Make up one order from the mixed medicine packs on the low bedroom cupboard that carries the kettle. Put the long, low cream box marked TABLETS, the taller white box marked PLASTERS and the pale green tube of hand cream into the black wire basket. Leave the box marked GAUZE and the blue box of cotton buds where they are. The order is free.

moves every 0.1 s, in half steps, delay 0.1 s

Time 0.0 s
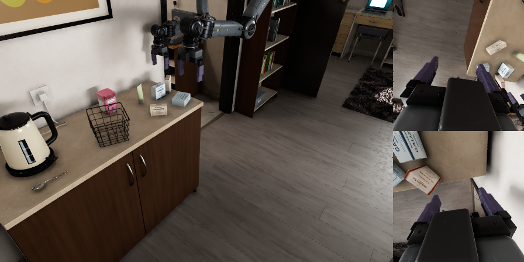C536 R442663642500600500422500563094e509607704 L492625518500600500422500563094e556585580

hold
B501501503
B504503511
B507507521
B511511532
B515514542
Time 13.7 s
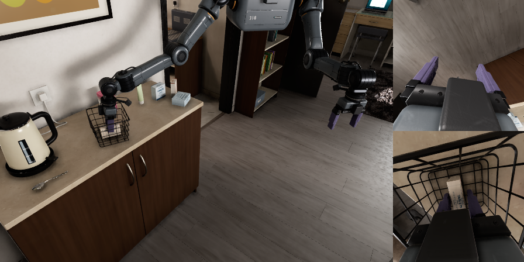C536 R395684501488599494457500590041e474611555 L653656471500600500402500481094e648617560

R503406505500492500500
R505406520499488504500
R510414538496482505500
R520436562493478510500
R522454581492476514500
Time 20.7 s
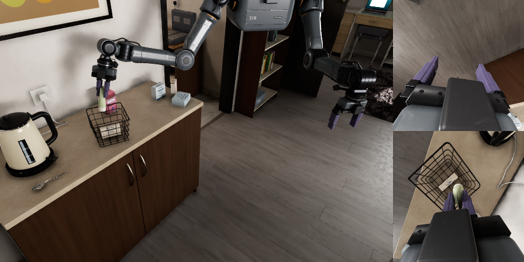C536 R391650510486595473401487506021e480618560 L653656471500600500402500481094e648617560

R498568499516502473500
R499576502511500482500
R501582502504500493500
R504576501
R502562501500500500500
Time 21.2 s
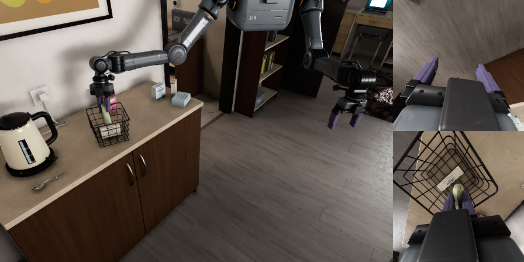C536 R391669510499598481400501507021e473613561 L653656471500600500402500481094e648617560

R498544499
R498530499
R500516500
hold
hold
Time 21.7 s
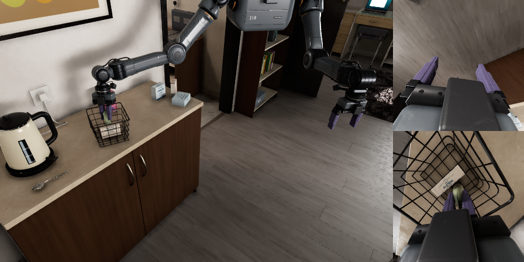C536 R391678510499598481400501506021e471613562 L653656471500600500402500481094e648617560

R500500500
hold
hold
hold
R500500500500500500513
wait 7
R500490500
R500462500
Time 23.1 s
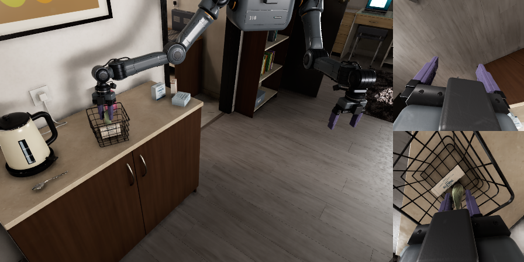C536 R391677510499598481400501506034e472613562 L653656471500600500402500481094e648617560

R503436505499500502500
R510418515496500505500
R523422536496500507500
R538448563495500511500
R549476583496500513500
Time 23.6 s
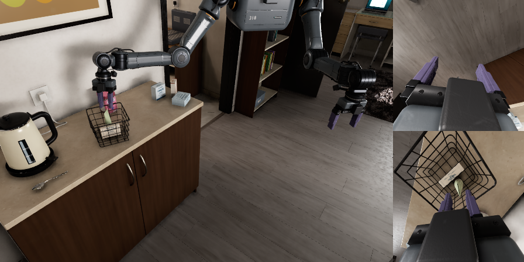C536 R394659516494597478400495507034e482621563 L653656471500600500402500481094e648617560

R556492595496500513500
R555496597499502512500
R556500595502502509500
R556502595503500505500
R557504598505500504500
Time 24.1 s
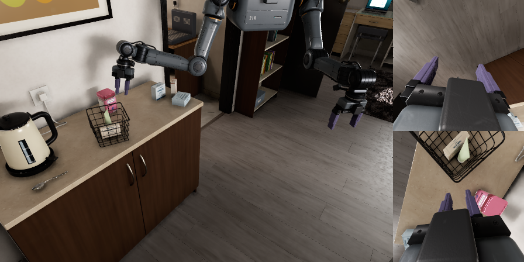C536 R409656541483596476402484508034e505633570 L653656471500600500402500481094e648617560

R555506597505502504500
R557506598506502502500
R558506596506500502500
R558508596508500502500
R557510598510502503500
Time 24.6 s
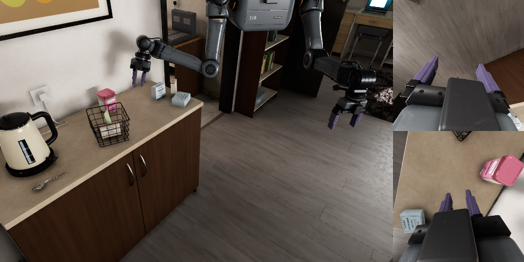C536 R423657565480596480402481508034e519635571 L653656471500600500402500481094e648617560

R557508598510502503500
R557508598508502500500
R555510597509502498500
R555512597511502497500
R557512600511502497500
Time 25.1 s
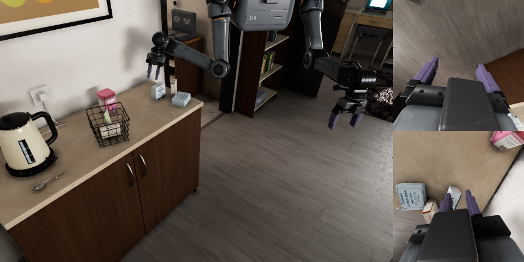C536 R440659594478597489403479508034e533634568 L653656471500600500402500481094e648617560

R557514598511502497500
R554516588510500495500
R544518577508500494500
R531520559507502498500
R521520535
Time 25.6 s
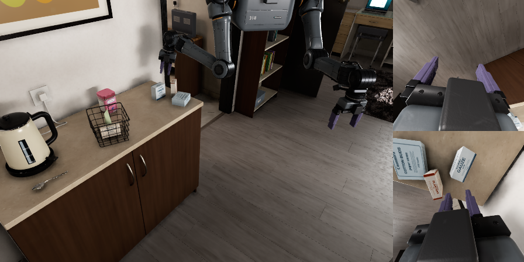C536 R453663615481598496402481507034e534633567 L653656471500600500402500481094e648617560

R512512516502500499500
hold
hold
hold
R515494484496502501522
